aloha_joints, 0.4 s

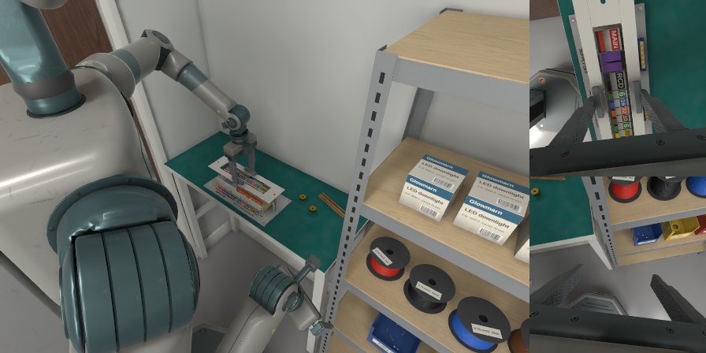R joints -18 9 -17 143 1 -95 20, 373 -161 133, 46 12 -88, 3 -99 -12, 128. L joints 83 63 -124 111 -110 54 -15, 463 413 105, 0 0 -100, 94 34 0, 83. Torso joints 900. Base. Camera 122 -442 883, 34 67 -66, 87 -49 -5
[1.454, 1.107, -2.172, 1.932, -1.925, 0.944, -0.270, 0.65, -0.308, 0.156, -0.293, 2.498, 0.010, -1.660, 0.343, 1.00, 0.900, 0.000, 0.000, 0.000]

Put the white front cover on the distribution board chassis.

[1.449, 1.104, -2.172, 1.930, -1.927, 0.941, -0.269, 0.56, -0.309, 0.156, -0.292, 2.498, 0.011, -1.659, 0.343, 1.00, 0.900, 0.000, 0.000, 0.000]
